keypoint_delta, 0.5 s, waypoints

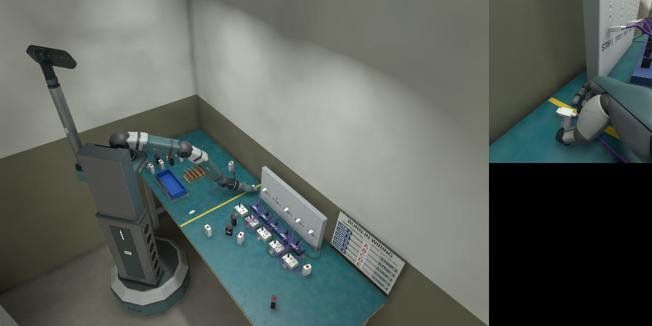R 74 1618 1655, 44 65 62, 82 0 -57, 17, tips 17 25 106, 17 71 107, 6 43 74. Base. Camera 1617, 1 65 76, 100 -1 0

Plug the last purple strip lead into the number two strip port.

R500468501496500503503501498t500498500i500499501m500500500
